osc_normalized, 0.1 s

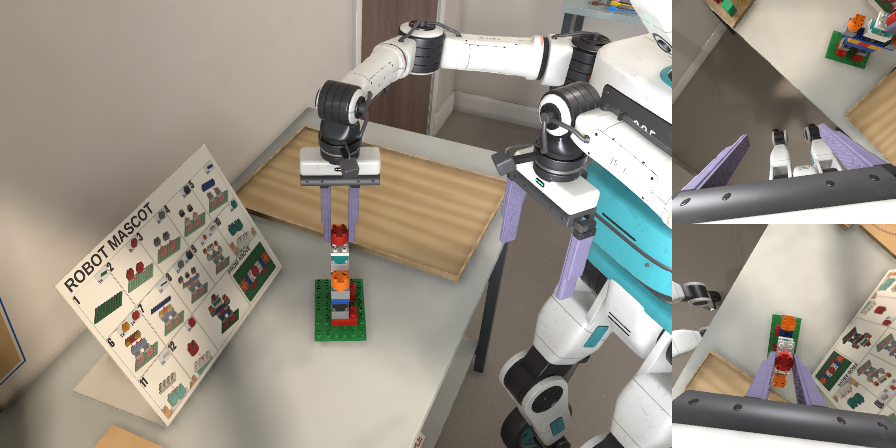R 563 -216 192, 1 0 -100, 92 -40 0, 30. L 368 60 277, 0 0 -100, 0 -100 0, 128. Base. Camera 977 673 1001, -32 -71 -63, -91 42 0

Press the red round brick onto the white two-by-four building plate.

[0.001, 0.001, -0.020, 0.000, 0.000, 0.000, 1.00, 0.000, 0.000, 0.000, 0.000, 0.000, 0.000, -1.00, 0.000, 0.000, 0.000]
